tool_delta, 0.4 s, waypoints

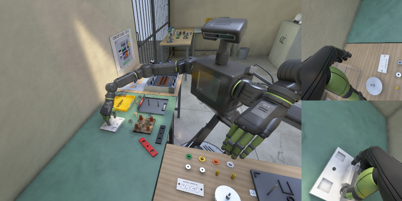R -319 646 709, -1 100 0, -32 0 -95, 40, tips 15 9 124, 14 84 125, 6 44 74, -10 40 66, -21 39 60. L 240 365 279, 0 100 0, 90 0 44, 96, tips 15 12 123, 21 -106 124, 4 -106 125, -13 -107 122, -28 -104 102. Base. Camera 1537, -5 58 81, 100 8 0

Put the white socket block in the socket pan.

R501500500500500500492t500505500i501492500m500500500r500500500l501500500 L500500500 B499500500
